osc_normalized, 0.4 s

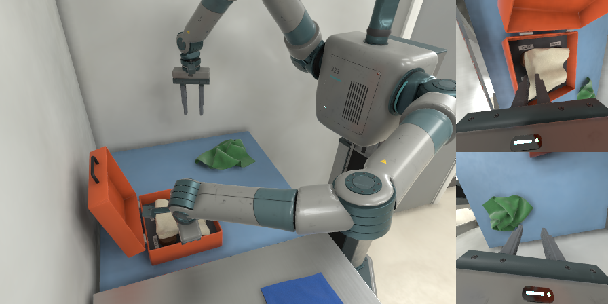R 482 -385 219, 0 0 -100, 86 -52 0, 48. L 704 9 76, -9 -46 -88, -15 -87 47, 16. Base. Camera 895 572 749, -42 -71 -57, -87 50 2

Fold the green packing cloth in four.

[0.000, 0.000, 0.000, 0.000, 0.000, 0.000, 0.25, 0.007, 0.071, 0.155, 0.030, 0.013, 0.021, 0.75, 0.000, 0.000, 0.000]
